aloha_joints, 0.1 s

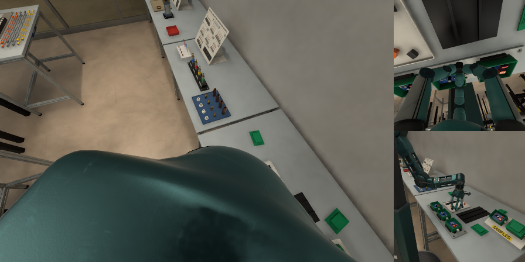R joints 85 17 86 31 -106 103, 138 -360 88, -19 14 -97, -98 -5 19, 11, tips 0 -16 152, 14 8 152, -8 5 148. Torso joints 836. Base. Camera 85 26 859, 39 19 -90, 43 -90 0
[1.487, 0.294, 1.493, 0.540, -1.855, 1.803, 0.07, 0.000, -0.016, 0.152, 0.014, 0.008, 0.152, -0.008, 0.005, 0.148, 0.836, 0.000, 0.000, 0.000]

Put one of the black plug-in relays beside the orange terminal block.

[1.576, 0.318, 1.438, 0.566, -1.799, 1.977, 0.00, 0.000, -0.010, 0.150, 0.008, 0.002, 0.149, -0.009, 0.004, 0.149, 0.836, 0.000, 0.000, 0.000]
